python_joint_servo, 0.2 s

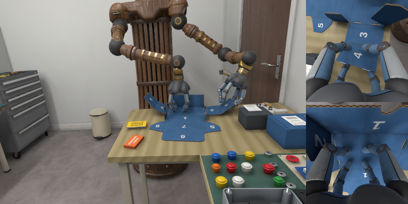R joints -4 71 -98 70 74 -76 39, 629 210 21, 0 0 -100, 78 62 0, 49, tips 0 -34 179, 35 -1 179, 0 34 179, -35 -1 179. L joints 81 51 -80 87 79 -80 46, 659 482 56, 24 -47 -85, -70 -69 18, 50, tips 0 35 179, 35 0 179, -1 -35 179, -35 0 179. Torso joints 383. Base. Camera 1779 181 440, -95 -11 -31, -9 99 -8
right.servo_j([-0.065, 1.243, -1.709, 1.226, 1.296, -1.334, 0.675])
right.gripper.move(0.049)
right.move_thumb(0.000, -0.034, 0.179)
right.move_index(0.035, -0.001, 0.179)
right.move_middle(0.000, 0.034, 0.179)
right.move_ring(-0.035, -0.001, 0.179)
left.servo_j([1.415, 0.894, -1.405, 1.510, 1.380, -1.401, 0.807])
left.gripper.move(0.050)
left.move_thumb(0.000, 0.035, 0.179)
left.move_index(0.035, 0.000, 0.179)
left.move_middle(-0.001, -0.035, 0.179)
left.move_ring(-0.035, 0.000, 0.179)
torso.move(0.383)
base.move(0.000, 0.000, 0.000)

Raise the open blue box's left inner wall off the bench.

right.servo_j([-0.071, 1.227, -1.718, 1.205, 1.289, -1.317, 0.666])
right.gripper.move(0.056)
right.move_thumb(0.000, -0.033, 0.179)
right.move_index(0.040, -0.002, 0.182)
right.move_middle(-0.001, 0.043, 0.182)
right.move_ring(-0.040, -0.002, 0.181)
left.servo_j([1.424, 0.881, -1.423, 1.568, 1.354, -1.403, 0.787])
left.gripper.move(0.049)
left.move_index(0.034, 0.000, 0.179)
left.move_middle(0.000, -0.034, 0.178)
left.move_ring(-0.034, 0.000, 0.179)
torso.move(0.382)
